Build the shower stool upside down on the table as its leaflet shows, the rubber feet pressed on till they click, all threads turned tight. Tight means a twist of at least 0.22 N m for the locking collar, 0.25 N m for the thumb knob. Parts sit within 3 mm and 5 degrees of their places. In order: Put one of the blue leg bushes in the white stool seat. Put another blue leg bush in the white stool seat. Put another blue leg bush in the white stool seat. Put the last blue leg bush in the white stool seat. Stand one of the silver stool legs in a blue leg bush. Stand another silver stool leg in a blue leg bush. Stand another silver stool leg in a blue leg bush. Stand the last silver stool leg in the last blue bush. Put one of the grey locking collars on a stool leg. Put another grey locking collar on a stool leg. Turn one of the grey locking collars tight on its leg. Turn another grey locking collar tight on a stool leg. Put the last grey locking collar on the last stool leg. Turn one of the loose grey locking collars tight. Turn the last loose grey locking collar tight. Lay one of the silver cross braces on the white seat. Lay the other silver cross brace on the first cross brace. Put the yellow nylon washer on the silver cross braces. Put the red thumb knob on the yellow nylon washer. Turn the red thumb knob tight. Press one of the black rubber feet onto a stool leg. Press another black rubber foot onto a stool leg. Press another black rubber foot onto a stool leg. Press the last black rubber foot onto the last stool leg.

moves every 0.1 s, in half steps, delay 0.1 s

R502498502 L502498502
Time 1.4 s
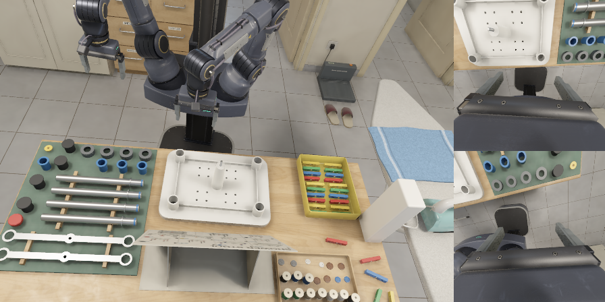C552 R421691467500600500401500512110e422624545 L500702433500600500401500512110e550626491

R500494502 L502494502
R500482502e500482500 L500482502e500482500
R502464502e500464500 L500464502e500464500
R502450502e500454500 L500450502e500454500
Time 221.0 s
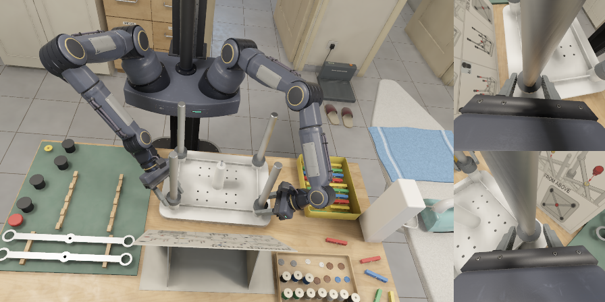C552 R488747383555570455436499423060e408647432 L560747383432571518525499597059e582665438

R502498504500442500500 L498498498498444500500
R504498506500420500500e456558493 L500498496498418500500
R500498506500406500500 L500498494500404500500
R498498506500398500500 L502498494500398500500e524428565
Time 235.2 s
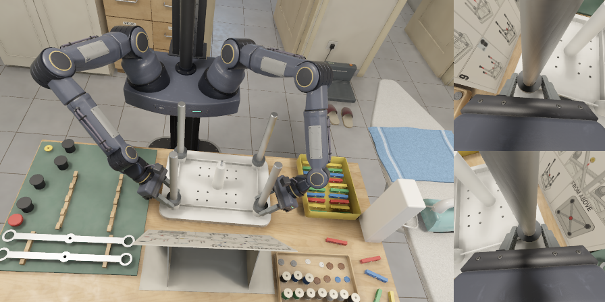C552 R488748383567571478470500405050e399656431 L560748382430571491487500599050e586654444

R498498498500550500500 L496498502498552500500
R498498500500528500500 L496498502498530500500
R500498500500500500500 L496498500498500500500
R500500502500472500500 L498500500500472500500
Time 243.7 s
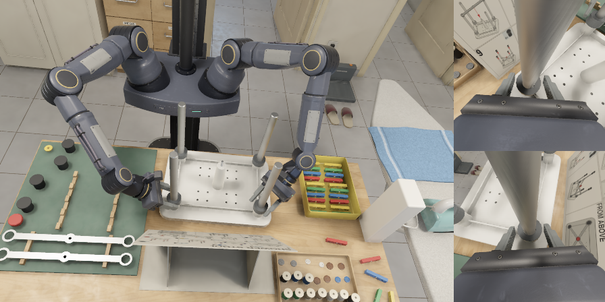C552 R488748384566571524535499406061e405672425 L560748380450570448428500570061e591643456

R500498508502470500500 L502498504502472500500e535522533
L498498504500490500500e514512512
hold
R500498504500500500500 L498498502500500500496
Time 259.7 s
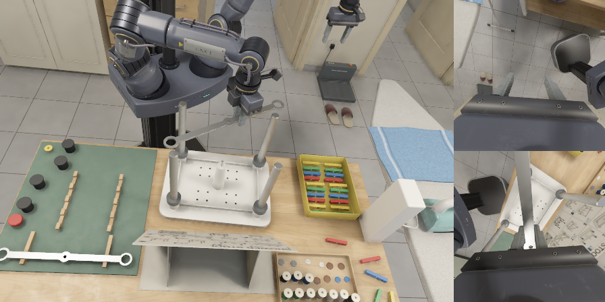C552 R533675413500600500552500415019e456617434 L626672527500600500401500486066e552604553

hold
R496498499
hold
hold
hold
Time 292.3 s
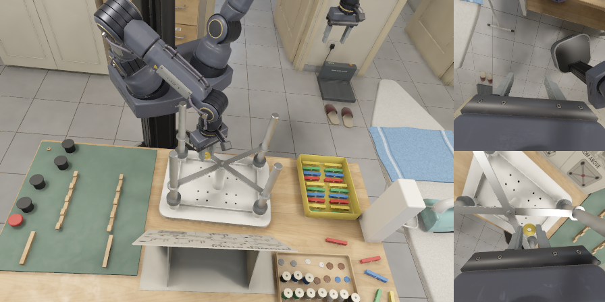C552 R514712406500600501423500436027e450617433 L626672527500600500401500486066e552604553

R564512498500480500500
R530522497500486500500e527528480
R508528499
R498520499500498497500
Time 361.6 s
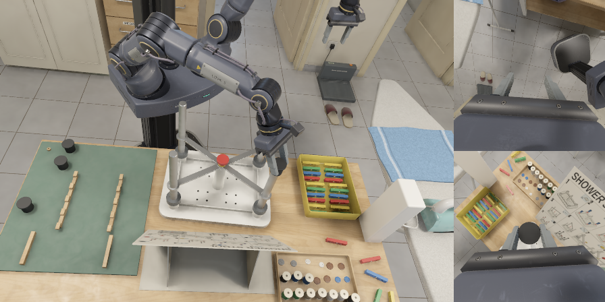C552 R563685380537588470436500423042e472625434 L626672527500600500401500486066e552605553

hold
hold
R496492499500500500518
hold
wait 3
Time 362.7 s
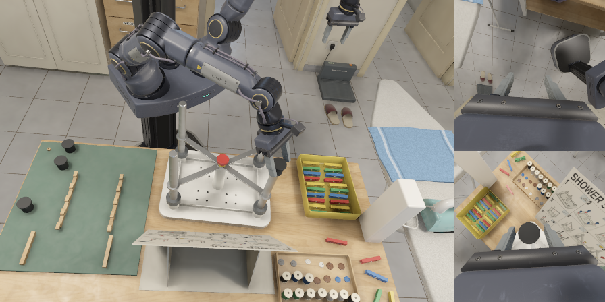C552 R563684380536588470436500423060e472625434 L626672527500600500401500486066e552604553

hold
R496472499500502500500
R488448496500504500500
R449444484501514498500
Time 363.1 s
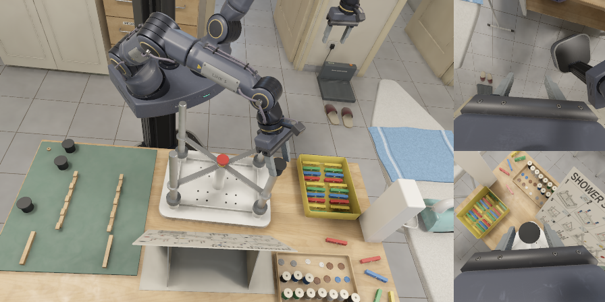C552 R563683380536588470436500423060e473625434 L626672527500600500401500486066e552604553

R404464471501524498500
R376490462500524497500e413458502
R366508465500522497500e405462503
R363522469501520498500
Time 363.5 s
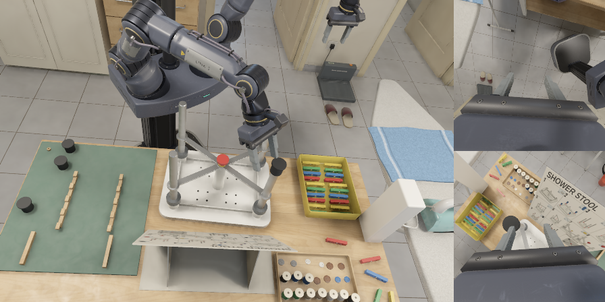C552 R547675375533588465426501432060e461617436 L626672527500600500401500486066e552604553

R368528473501518498500
R366536475501518498500
R366540479503518500500
R370540483503518500500
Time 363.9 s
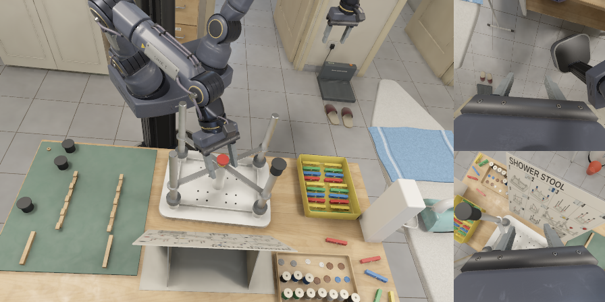C552 R519681369529588461418502444060e442611440 L626672527500600500401500486066e552604553

R366544482502520501500
R370544487502522501500
R368546489502522501500
R372546491500522503500
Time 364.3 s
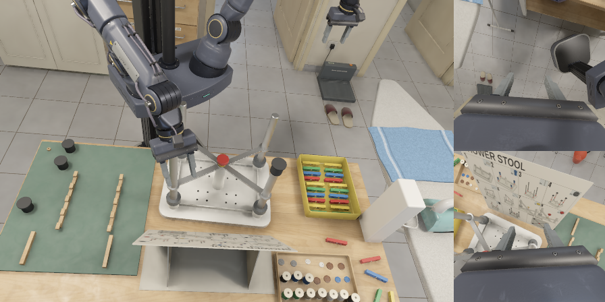C552 R491690366523588459410503456060e430608445 L626672527500600500401500486066e552604553

R372550491500524503500
R370550493500526503500
R369550494500526503500
R370552497500524503500
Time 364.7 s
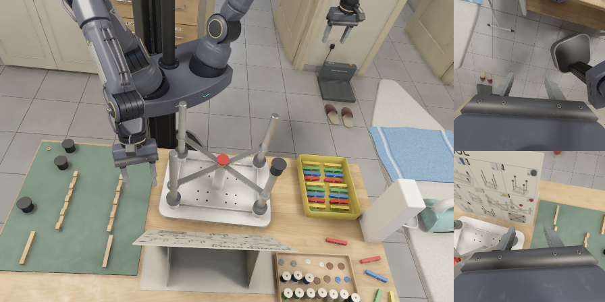C552 R464701365515589456404502472060e424607449 L626672527500600500401500486066e552604553

R371552498500524503500
R371552498500524503500
R373554502502524501500
R369556504502522501500
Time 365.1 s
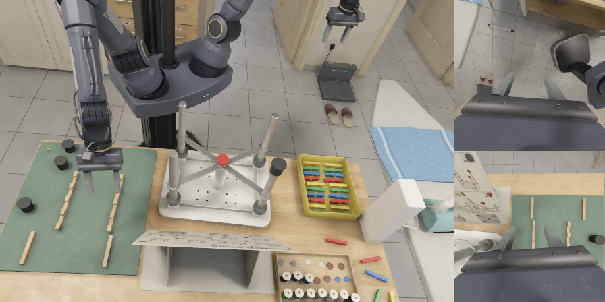C552 R437712364505589454401501490060e420608448 L625672527500600500401500486066e552604553

R374554505499520502500
R374554505499518502500
R374556508499518502500
R373556509499518502500
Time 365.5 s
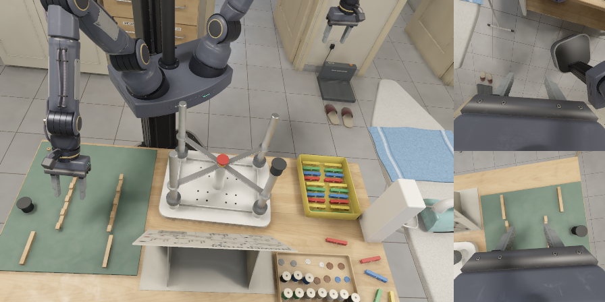C552 R411724366498589455400500505060e413613444 L625672527500600500401500486066e552604553

R375558513497518500500
R376558515497516500500
R385558516498516499500
R405552516498516499500
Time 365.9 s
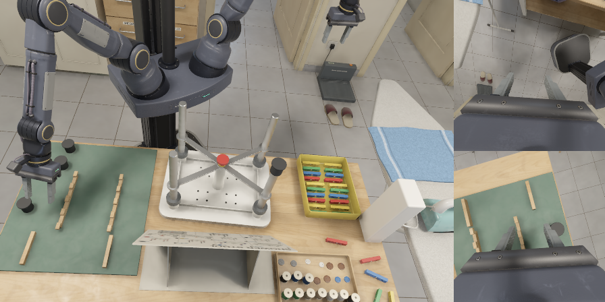C552 R384737368492588454401500517060e399622440 L625672527500600500401500486066e552604553

R421548515499516502500
R450538510499512502500
R475528506500508500500
R490516503
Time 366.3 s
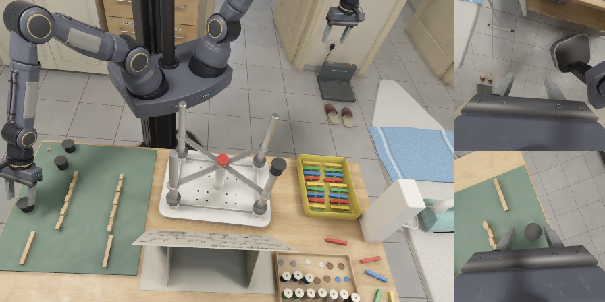C552 R368747371487588455404500527060e389630439 L625672527500600500401500486066e552604553

R498506503500502500500
R500498503
hold
hold
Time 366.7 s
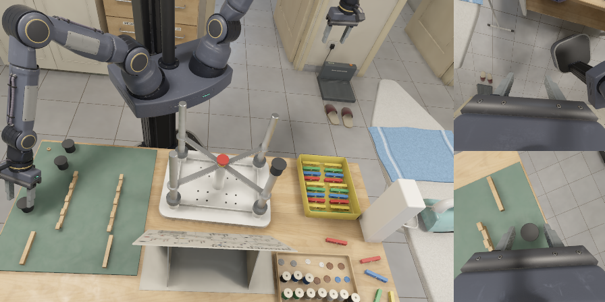C552 R367749371486588455404500529060e389632438 L625672527500600500401500486066e552604553

hold
R502498501
R503498502
hold
hold
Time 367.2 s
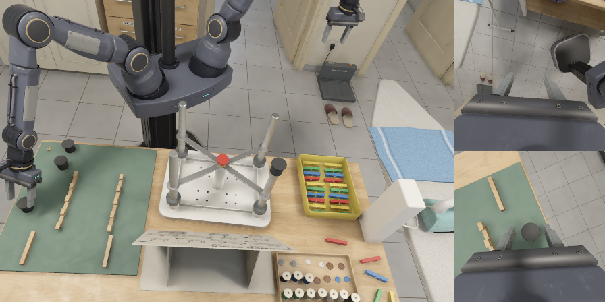C552 R367749371486588455404500529060e389632438 L625672527500600500401500486066e552604553

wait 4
R499516502
R497534500
R497538500
R499530502
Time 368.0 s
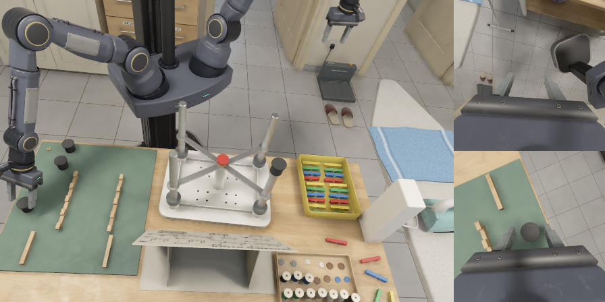C552 R367753371486588455404500529060e388634436 L625672527500600500401500486066e552604553

R500518503
hold
hold
R499498502500500500476
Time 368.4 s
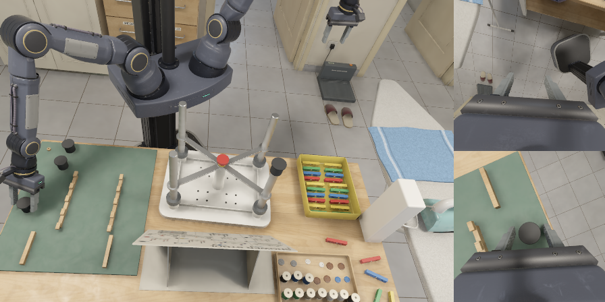C552 R367757371486588455404500529060e387637435 L625672527500600500401500486066e552604553

hold
hold
hold
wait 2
R500498503
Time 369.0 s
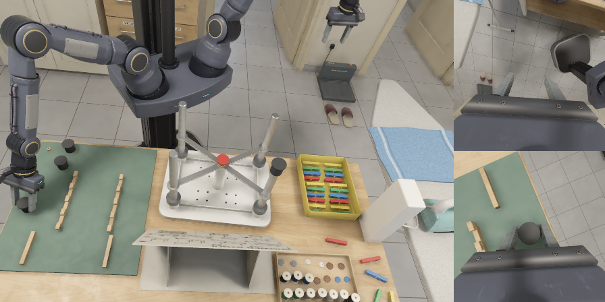C552 R367757371486588455404500529043e387637435 L625672527500600500401500486066e552604553

R500498503500500500493
hold
hold
hold
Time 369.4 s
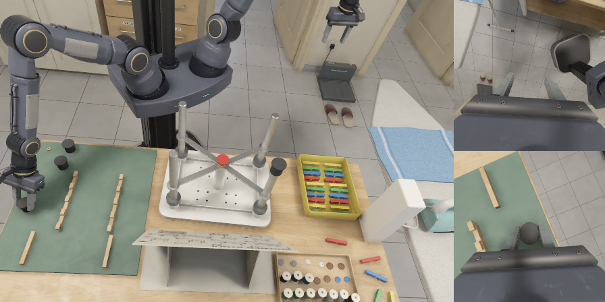C552 R367757371486588455404500529037e387637435 L625672527500600500401500486066e552604553

R499470502
R506440502500498500496
R537422500500484503509
R577424501502470504490
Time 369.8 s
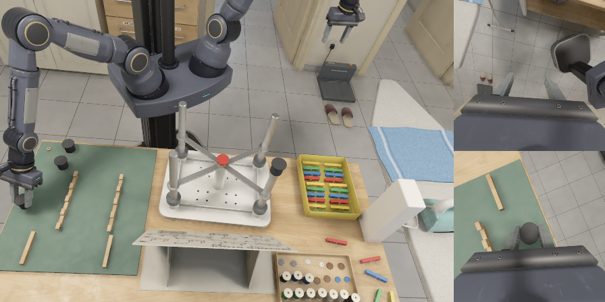C552 R368749371487588455404500528036e388633437 L625672527500600500401500486066e552604553

R605428504505466506490
R617430508507468508500
R625430514507470508509
R622434521508472509500e569446532
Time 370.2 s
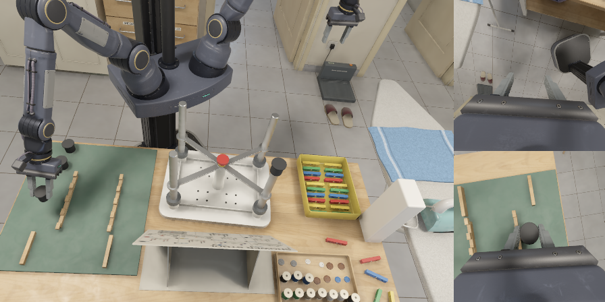C552 R391734372493590456400494504036e400620442 L625672527500600500401500486066e552604553

R618440526508472509500e556454539
R593454523506478505500e538468533
R546478512
hold
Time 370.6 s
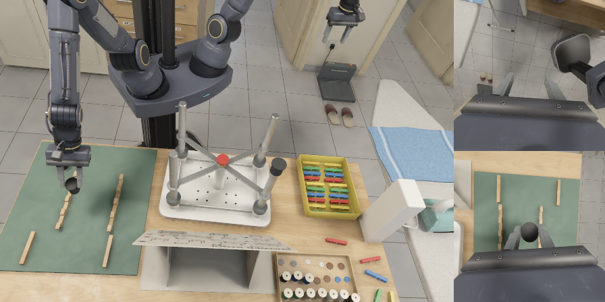C552 R412723376496591459401490486037e413610449 L626672527500600500401500486066e552604553

R496500502500498500500
R497500500500498500500
hold
hold
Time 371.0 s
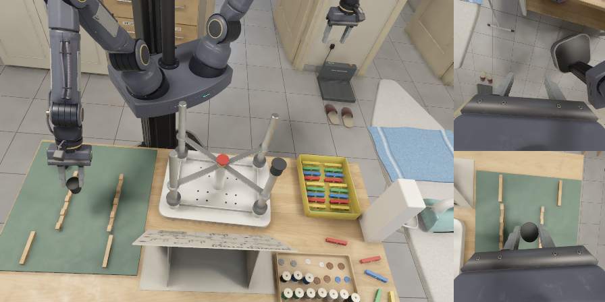C552 R412723376496591460402490485038e413609449 L625672527500600500401500486066e552604553

R502518501498500499500
R503538502
R504552501496500499500
R504556501
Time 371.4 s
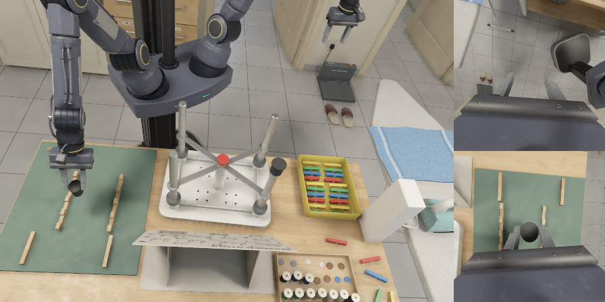C552 R413729375497591459402490486038e413611446 L625672527500600500401500486066e552604553

R506558502496500499500
R504556501496500499500
R504554501496500499500
R506554502496500499500
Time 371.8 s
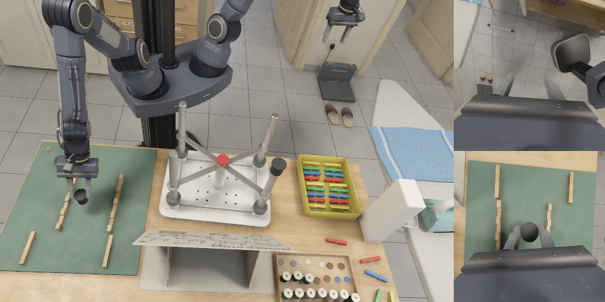C552 R414741375497590456402490486038e418617435 L625672527500600500401500486066e552604553

R504544501
R503534502498500499500
R499522502498500499500
R499518502
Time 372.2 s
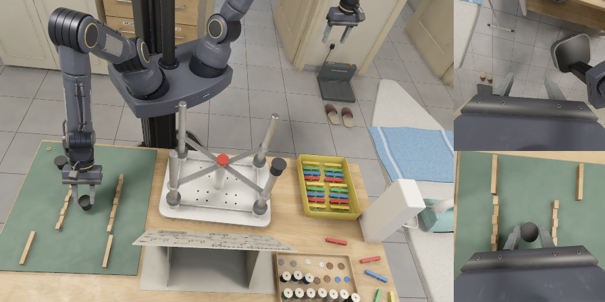C552 R416750375498589455401491486038e422623427 L625672527500600500401500486066e552604553

R500516500
R500514500
R499506502
hold
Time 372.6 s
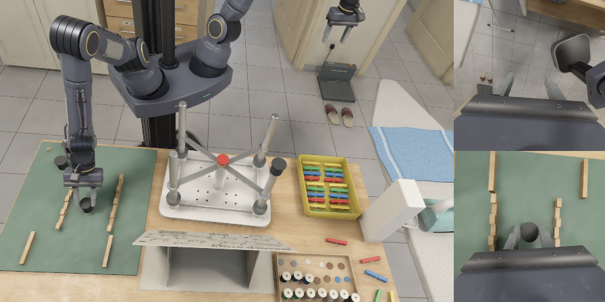C552 R416753375498589454401491486038e423626424 L625672527500600500401500486066e552604553

hold
R499500502500500500524
hold
hold
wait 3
